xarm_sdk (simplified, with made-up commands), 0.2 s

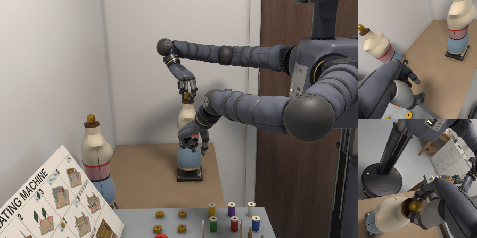R 492 -235 355, 0 1 -100, -72 70 1, 24, tips 15 27 124, 24 66 125, 6 66 125, -10 40 66, -21 39 60. L 460 121 262, -15 -21 -97, -82 57 0, 10, tips 14 -29 124, 15 -65 126, 6 -44 74, -10 -40 66, -21 -39 60. Base. Camera 488 1152 680, 3 -96 -29, -100 -2 -3
right.set_servo_cartesian([492.4, -235.2, 355.3, 179.7, 0.4, -134.3])
right.set_gripper_position(214)
right.move_thumb(14.7, 27.2, 124.5)
right.move_index(24.0, 66.4, 125.2)
right.move_middle(5.8, 66.4, 124.7)
right.move_ring(-9.9, 40.5, 66.0)
right.move_little(-21.4, 38.9, 59.6)
left.set_servo_cartesian([460.5, 121.4, 262.1, 179.8, -14.9, -124.9])
left.set_gripper_position(93)
left.move_thumb(14.4, -29.1, 124.4)
left.move_index(14.9, -65.5, 125.8)
left.move_middle(6.5, -43.7, 73.8)
left.move_ring(-9.9, -40.4, 66.0)
left.move_little(-21.1, -39.3, 59.8)
base.move(0.0, 0.0, 0.0)

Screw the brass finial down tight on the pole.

right.set_servo_cartesian([491.7, -236.7, 355.3, 180.1, 0.0, -139.7])
right.set_gripper_position(71)
right.move_thumb(16.3, 41.4, 120.4)
right.move_index(23.0, 59.9, 123.7)
right.move_middle(5.8, 60.4, 123.2)
right.move_ring(-9.9, 40.4, 63.0)
right.move_little(-20.9, 38.9, 57.1)
left.set_servo_cartesian([460.0, 120.9, 262.4, 179.8, -14.9, -124.9])
left.set_gripper_position(92)
left.move_thumb(14.5, -29.4, 124.4)
left.move_index(14.7, -65.2, 125.7)
left.move_middle(6.3, -44.0, 73.7)
left.move_ring(-9.9, -40.5, 65.8)
left.move_little(-21.7, -39.1, 59.1)
